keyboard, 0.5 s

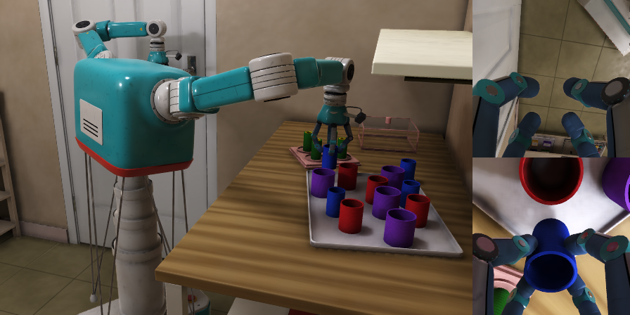R 263 378 1158, -1 100 0, -99 -1 12, 34, tips 0 -24 122, 23 0 122, 0 23 122, -24 0 122. L -318 312 1834, -1 100 0, 59 0 -81, 31, tips 0 23 123, 22 0 123, 0 -22 123, -22 0 123. Base. Camera 474, 0 33 94, 100 -1 0

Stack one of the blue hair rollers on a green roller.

R> d15 r45 w58 x14 thumb 0 -5 3 index 9 0 5 middle 0 9 5 ring -9 0 5
